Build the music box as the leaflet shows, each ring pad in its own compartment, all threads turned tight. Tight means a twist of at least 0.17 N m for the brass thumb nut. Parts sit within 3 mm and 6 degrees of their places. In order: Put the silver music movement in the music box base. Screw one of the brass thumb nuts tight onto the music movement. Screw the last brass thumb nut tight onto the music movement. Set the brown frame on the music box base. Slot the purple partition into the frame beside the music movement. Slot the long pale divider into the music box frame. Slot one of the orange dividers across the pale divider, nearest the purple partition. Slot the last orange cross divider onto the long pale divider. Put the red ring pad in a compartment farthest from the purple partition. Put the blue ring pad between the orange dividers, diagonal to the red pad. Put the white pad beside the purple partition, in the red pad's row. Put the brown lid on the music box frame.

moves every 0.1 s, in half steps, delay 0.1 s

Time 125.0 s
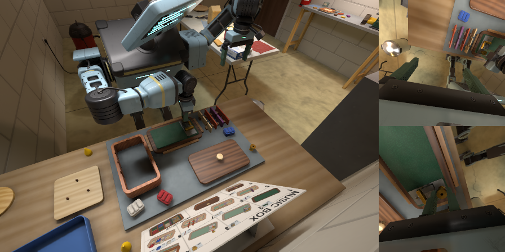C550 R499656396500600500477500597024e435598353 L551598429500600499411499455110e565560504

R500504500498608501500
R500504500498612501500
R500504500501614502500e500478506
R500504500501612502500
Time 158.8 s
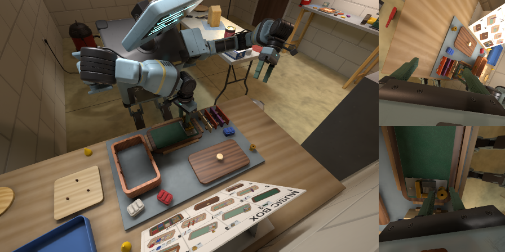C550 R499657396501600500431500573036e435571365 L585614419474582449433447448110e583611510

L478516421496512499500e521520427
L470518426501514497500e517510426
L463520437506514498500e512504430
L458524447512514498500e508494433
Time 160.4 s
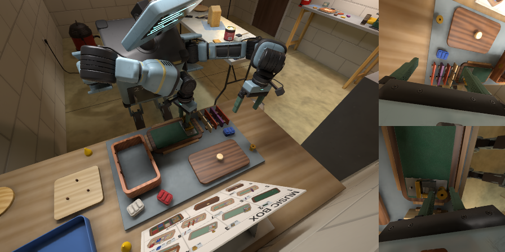C550 R499657396500600500431500573036e435570366 L564628385483598488412479457110e586598464

L502496499510500486500e488468485
L504498499508500487500
L504496501507500489500e490474489
L504498501507498489500
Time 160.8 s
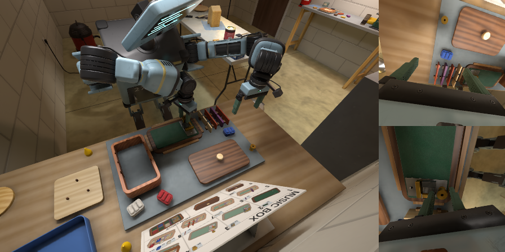C550 R499657396500600500431500573036e435570366 L564627384493600495410492456110e583591460

L504496501506498492500e492480494
L503496501502500495500
L503496501501500496500
L502500499501500497500
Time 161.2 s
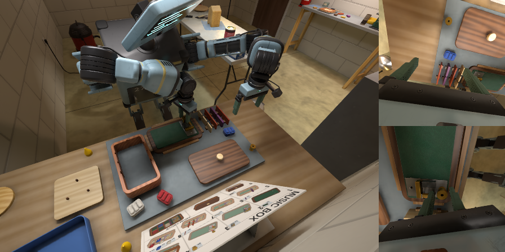C550 R499657396500600500431500573036e435570366 L565627385499600499410499456110e582587458

hold
hold
hold
R500490500 L502504495500500500460
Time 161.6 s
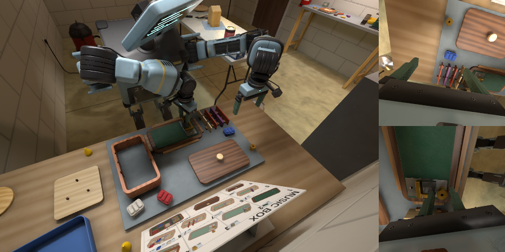C550 R499657396500600500431500573036e435570366 L565627385500600500410500456110e582587458

R500480500 L506510487500500500460
R496464495500496500500 L512522475500500500460
R491454486500492500500 L517530464500500500460e493504473
R482452472500482500500 L523540450500500500464
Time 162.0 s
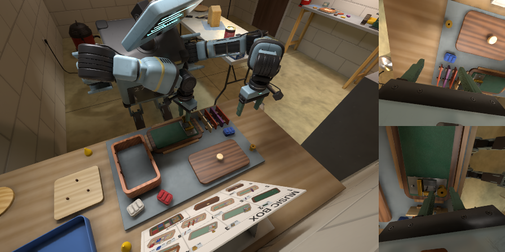C550 R499652395501600500430500571036e432568365 L567630381500600500410500456069e581588454

R471458455500468500500 L527548439
R458474436500456500500 L531556436
R448488423500446500500 L531558436
R440496415500440500500 L527558444
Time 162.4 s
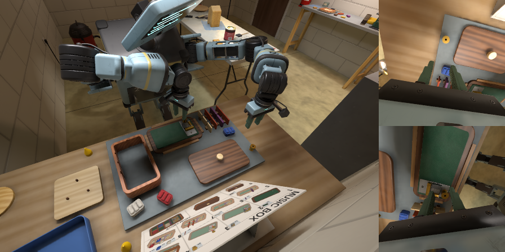C550 R492644384501600500414500551036e419569357 L574641368500600500410500455040e577593442

R439498411500438500500 L520556455
R441500410500436500500 L514550468e486516473
R441500410500436500500 L510542480e491514482
R442500412500438500500 L505526490
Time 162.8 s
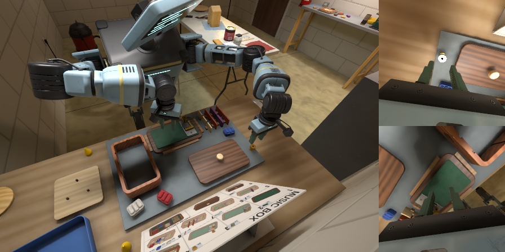C550 R480643367501600500401500512036e405575350 L578651360500600500410500455040e575597436

R443500416500438500500 L501518497
R451498426500446500500 L500508500
R457500439500456500500
R472500457498470501500
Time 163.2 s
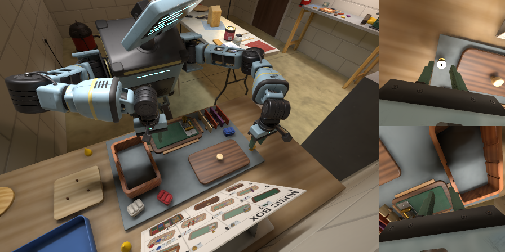C550 R467643347500600501406500465036e389583346 L578655358500600500411500455040e575599435

R483500474498482501500
R493498487500490500500
hold
R501500502
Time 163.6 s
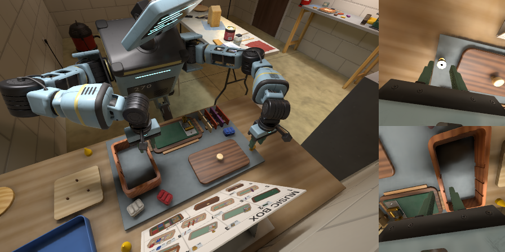C550 R464643342500600500411500454036e386584345 L578655359500600500411500455040e575599435

hold
R500500500
L498506501
L497514503
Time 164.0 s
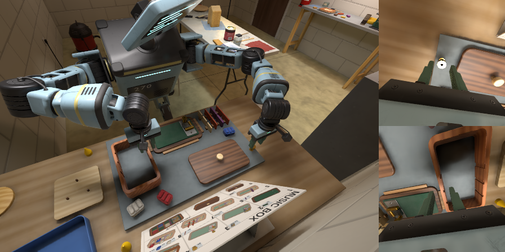C550 R464643342500600500412500453036e386584345 L578655359500600500411500455040e575600435

L498524505
L499528504
L499524503501500502500
L498516501
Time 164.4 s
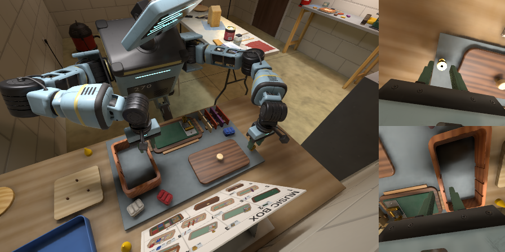C550 R464643342500600500412500453036e386584345 L578660359500600500411500455040e575601436

hold
L500502500
hold
hold
L500500500500500500460
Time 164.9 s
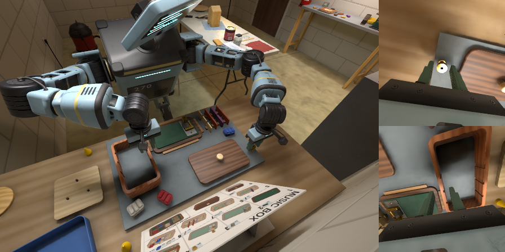C550 R464643342500600500412500453036e386584345 L578662359500600500411500455040e576603436

hold
hold
hold
hold
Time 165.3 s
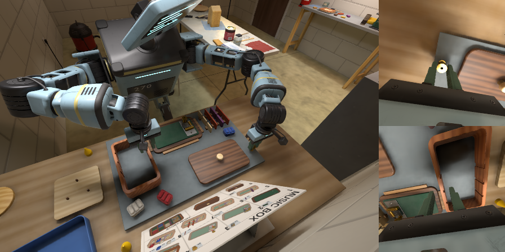C550 R464643342500600500412500453036e386584345 L578662359500600500411500455024e576603436

hold
L500496500
L500488500
L496474501500498500500
L490460501500494500500
L476452504500486500500e497472503
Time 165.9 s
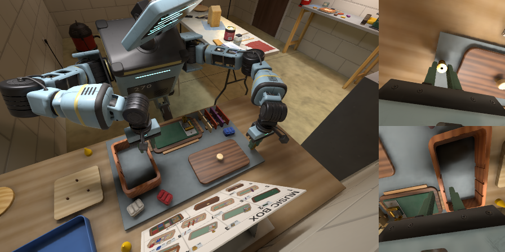C550 R464643342500600500412500453036e386584345 L577657360500600500411500454024e576600436

L459454510500476500500e498468507
L440464517499464498500e500468513
L421476522499450498500
L407488526500442500500
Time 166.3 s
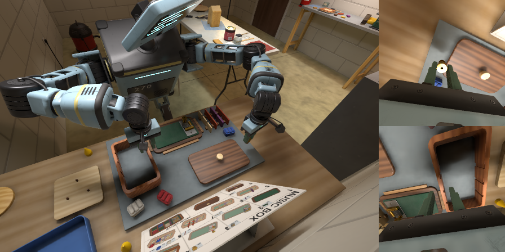C550 R464643342500600500412500453036e386584345 L564649363501600500427500432024e575594438

L402494528501440502500
L399494527500438500500
L397496528500438500500e487474492
L397496528498438501500e481468488
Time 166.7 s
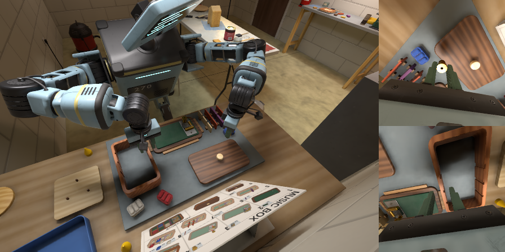C550 R464643342500600500412500453036e386584345 L545648368500600500459500409024e575591438

L399496527498436501500
L401496526500436500500
L401494526501438502500
L409496525499444503500
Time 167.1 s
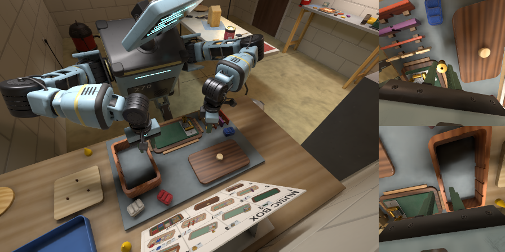C550 R464643342500600500412500453036e386584345 L520647374500600500510500400024e568584433

L425498522498452501500e469474479
L444498515500464500500e473476482
L461498509500476500500e481484488
L479498505501488502500e489492493
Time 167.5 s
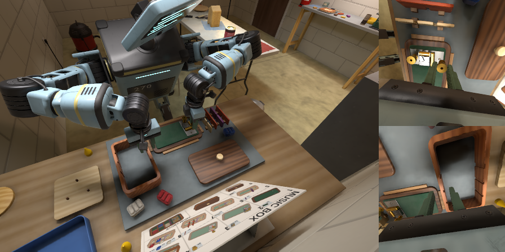C550 R464643342500600500412500453036e386584345 L507647377500600500537499407024e562579429

L492500503501496502500e497498499
hold
hold
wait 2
L502506499
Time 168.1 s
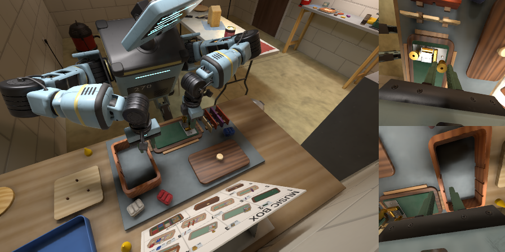C550 R464643342500600500412500453036e386584345 L506647378499600500538500408024e562579429

L503516501
L503526501
L504534501
L504532501
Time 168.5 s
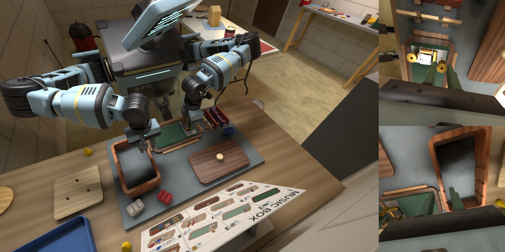C550 R464643342500600500412500453036e386584345 L507651378499600500538500408024e562580428

L503526501
L500516500
L500510500
hold
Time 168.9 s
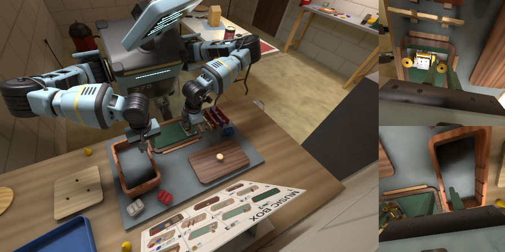C550 R464643342500600500412500453036e386584345 L508656378500600500539500408024e563583427

hold
L499506498500504500500
L499506498500516500500
L499506498500552500500
L500506500500590500500e506516498
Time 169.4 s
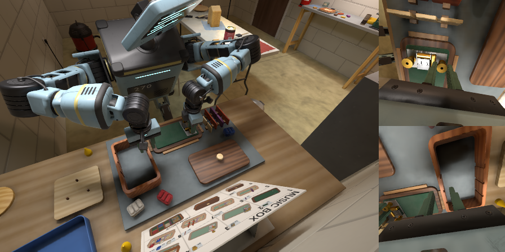C550 R464643342500600500412500453036e386584345 L508656378500600500529500404024e564585427

L500506500500608500500
L500506500500612500500
L499506498500614500500e504522494
L499506498502614499500
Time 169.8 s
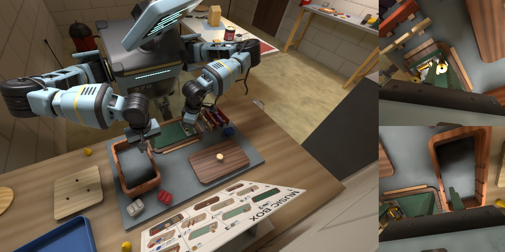C550 R464643342500600500412500453036e386584345 L508656378500600500454500411024e565588427

L500506500502614499500
L500506500501614502500e506518500
L500506500501612502500
L500504500502614499500
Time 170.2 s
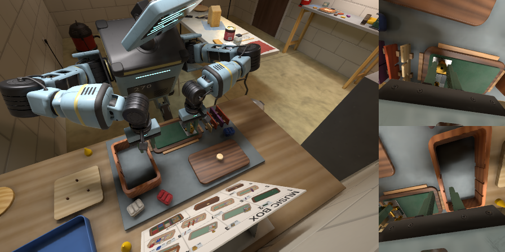C550 R464643342500600500412500453036e386584345 L508656378500600500406500465024e566591427

L499504498502612499500e502520495
L499504498500612500500
L499504498500612500500e501512497
L499504498500614500500
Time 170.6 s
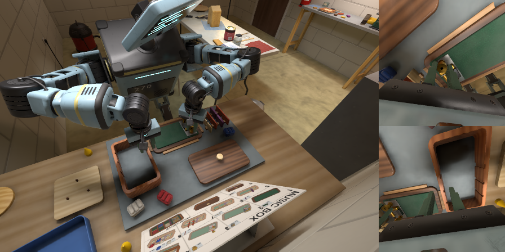C550 R464643342500600500412500453036e386584345 L507656378500600500416500554024e567596426

L499504498500614500500
L499504498500612500500e501514497
L499504498500612500500
L499504498500614500500
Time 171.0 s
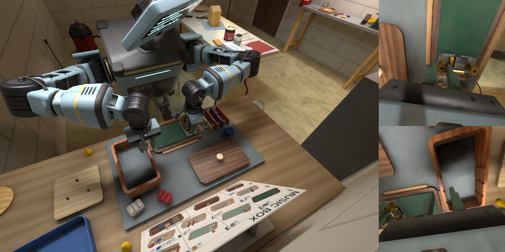C550 R464643342500600500412500453036e386584345 L507656378500600500473500596024e567598426

L499504498500614500500e499512496
L499504498502612499500
L499504498500614500500
L499504498500614500500e502510499
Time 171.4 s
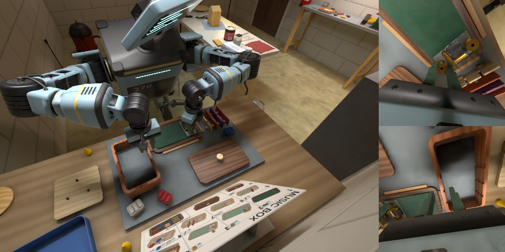C550 R464643342500600500412500453036e386584345 L507656378500600500553500585024e567600425

L499504498500612500500
L499504498500612500500
L499504498500614500500e502512499
L499504498500614500500
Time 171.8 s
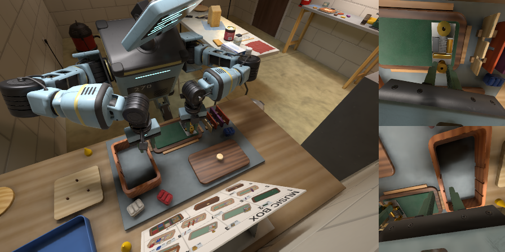C550 R464643342500600500412500453036e386585345 L508656378500600500600500507024e568603425

L499504498500612500500
L499504498500606500500e499510498
L499504498500568500500
L499504498500526500500
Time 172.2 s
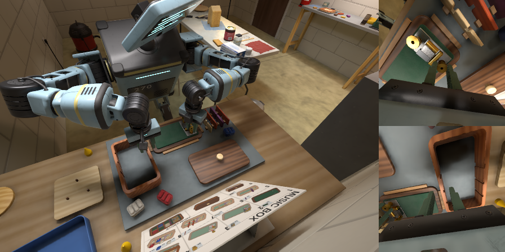C550 R464643342500600500412500453036e386585345 L508656378500600500581500441024e568605425

hold
hold
L499504498500496500512
L499504498500484500500
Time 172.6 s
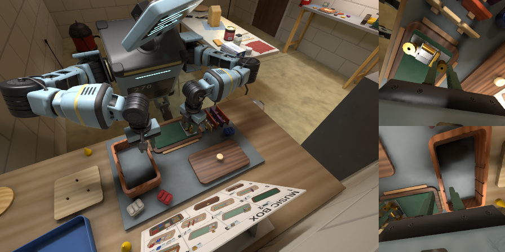C550 R464643342500600500412500453036e386585345 L508656378500600500574500432024e568605425

L499502498500448500500e497492499
L499500498500410500500
L500498500500392500500
L500500500500390500500e498486501
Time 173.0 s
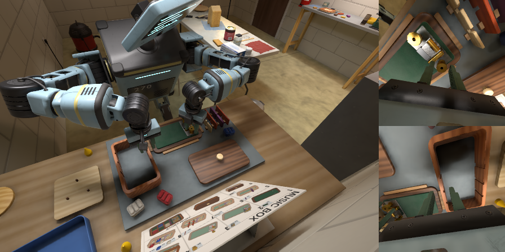C550 R464643342500600500412500453036e386584345 L507656377500600500593500464036e568604425

L500498500500390500500
L500498500500388500500
L501502502500388500500e500490500
L500500500500388500500
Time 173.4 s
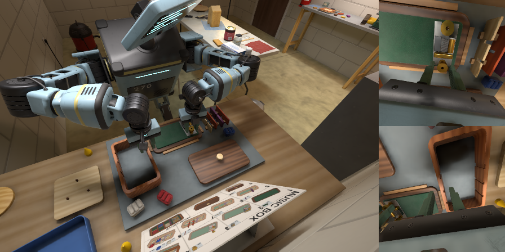C550 R464643342500600500412500453036e386584345 L507656378500600500585500553036e568602425

L500498500500388500500
L500498500500390500500e496486499
L500500500500390500500
L500500500499388498500e496484499
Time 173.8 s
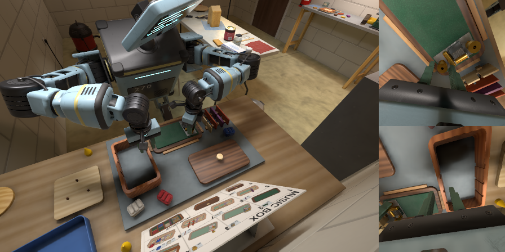C550 R464643342500600500412500453036e386584345 L508656378500600500518500598036e567599425

L500500500500388500500
L498498501500390500500e499486503
L501500502500390500500
L500500500500388500500e496484501
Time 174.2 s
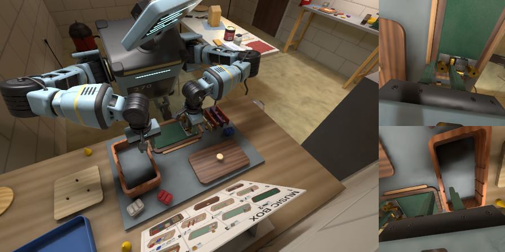C550 R464643342500600500412500453036e386584345 L507656378500600500448500586036e567597426

L500500500500388500500
L500500500500388500500
L500500500500388500500e497482503
L502500499500388500500
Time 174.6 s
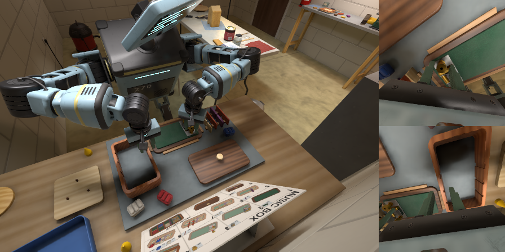C550 R464643342500600500412500453036e386584345 L507656378500600500402500520036e566594426

L500498500499388498500
L500500500499390498500e494480502
L500498500498390501500
L500498500498388501500e495480504
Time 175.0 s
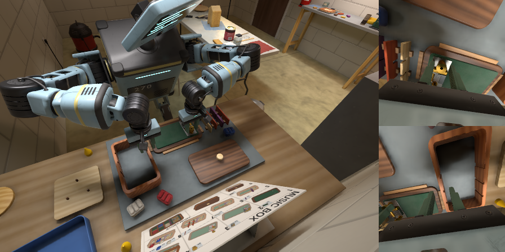C550 R464643342500600500412500453036e386585345 L507656377500600500426500433036e565589427

L500500500500388500500
L500500500500390500500e492478503
L500500500500390500500
L501500502500396500500
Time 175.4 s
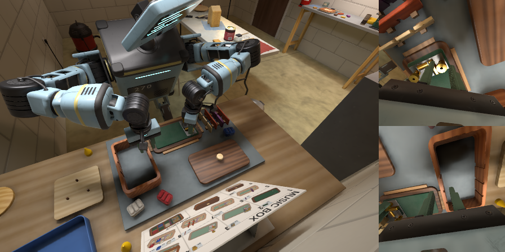C550 R464643342500600500412500453036e386584345 L508656377500600500500500400036e564585427

L500500500500434500500
hold
hold
hold
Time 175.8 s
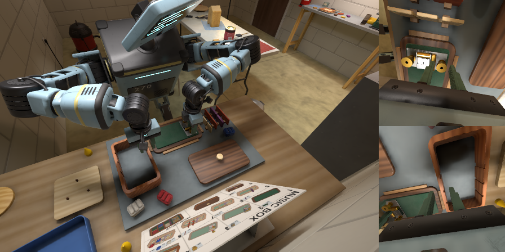C550 R464643342500600500412500453036e386584345 L507656378500600500539500408036e563584427

L500500500500504500464e498494501
L500500500500516500500
L500500500500554500500
L500500500500590500500
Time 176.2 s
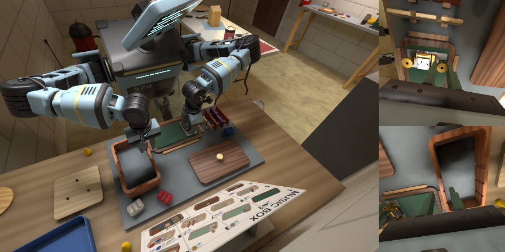C550 R464643342500600500412500453036e386584345 L507656378500600500534500406024e563583427

L500500500500608500500e508518499
L500500500500610500500
L499500498500612500500
L499500498501612502500e506518498
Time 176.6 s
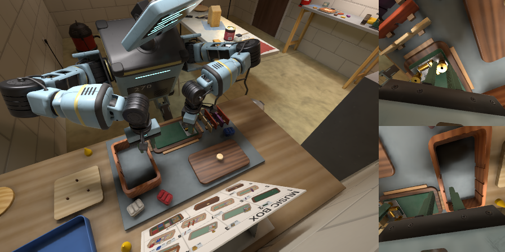C550 R464643342500600500412500453036e386584345 L507656378500600500462500408023e565588427

L499500498501610502500
L499500498500610500500
L499500498500612500500e504512499
L499498498500612500500
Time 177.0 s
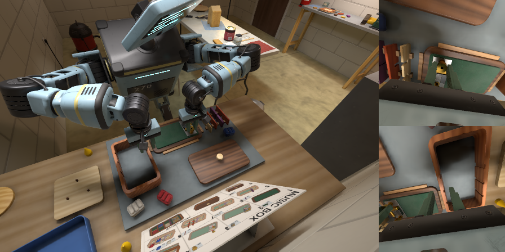C550 R464643342500600500412500453036e386584345 L507656378500600500403500475023e566592426

L499498498500612500500
L499498498500612500500
L499498498500612500500e501512497
L499498498500612500500
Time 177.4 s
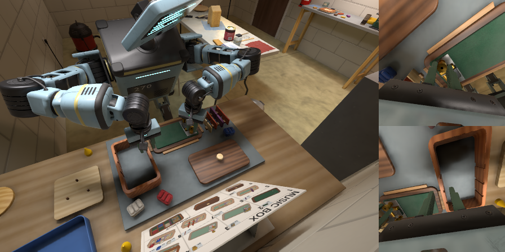C550 R464643342500600500412500453036e386584345 L507656378500600500411500546023e567596426

L499498498500612500500
L499498498500612500500e502510499
L499498498500612500500
L499498498502612499500
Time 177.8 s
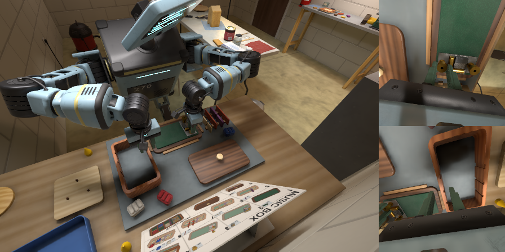C550 R464643342500600500412500453036e386585345 L508656378500600500484500599023e567599426

L499498498502612499500e499508496
L499498498500610500500
L499498498500610500500
L499498498500612500500e499506498
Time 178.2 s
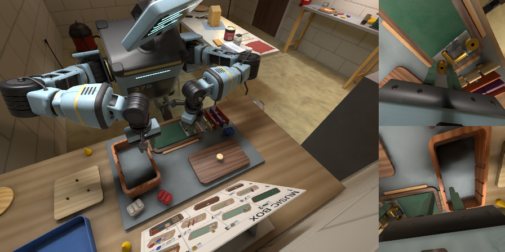C550 R464643342500600500412500453036e386584345 L507656378500600500563500578023e568602425

L499498498500612500500
L499498498500612500500
L499498498500612500500e499508498
L500498500500610500500
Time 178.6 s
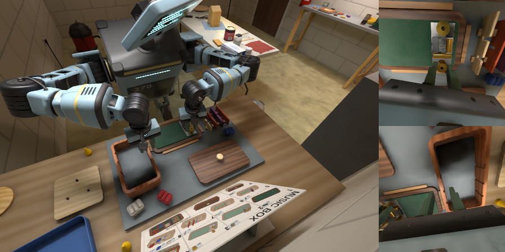C550 R464643342500600500412500453036e386584345 L507656378500600500600500506023e568604425

L500498500500612500500
L499498498500604500500e499508498
L499498498500564500500
L499498498500524500500
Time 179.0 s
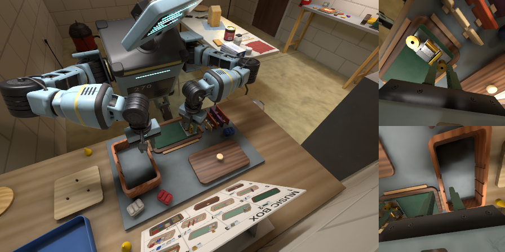C550 R464643342500600500412500453036e386584345 L507656378500600500580500440023e568605425

hold
hold
L501498497500494500512
L501498497500484500500
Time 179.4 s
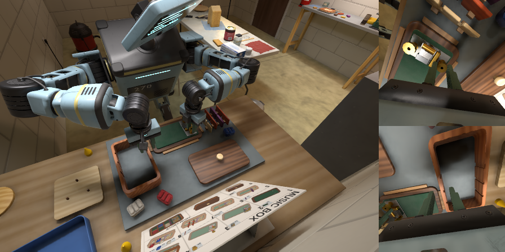C550 R464643342500600500412500453036e386584345 L507656378500600500573500432023e568606425

L500498500500446500500e501490502
L499500503500410500500
L500502500500392500500
L500500500500388500500e501488502
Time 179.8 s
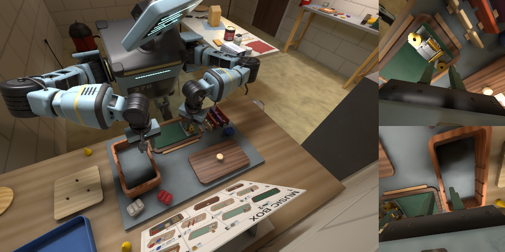C550 R464643342500600500412500453036e386584345 L507656378500600500596500473035e568604425

L500500500500388500500
L500500500500390500500e498486501
L500500500500390500500
L500500500500388500500
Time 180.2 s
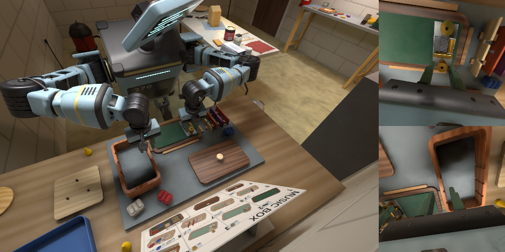C550 R464643342500600500412500453036e386584345 L507656377500600500585500553035e568601425

L501502502500388500500e500490500
L500500500500388500500
L500498500500390500500e496482501
L500500500500390500500
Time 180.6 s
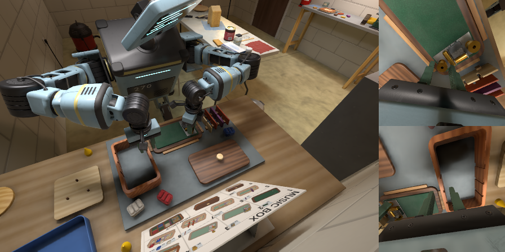C550 R464643342500600500412500453036e386584345 L508656378500600500528500596035e567600425

L500498500500390500500
L500500500500388500500e499486503
L500500500500388500500
L500500500500386500500e496484501
